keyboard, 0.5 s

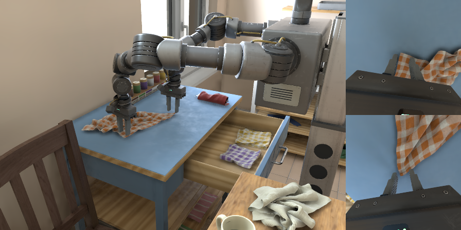R -4 593 1321, -3 100 2, -87 -3 50, 32. L -207 594 1107, -3 100 2, -78 -3 63, 32. Base. Camera 1385, 0 43 90, 100 1 0

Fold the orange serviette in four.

R> f15 s1 L> f14 w1
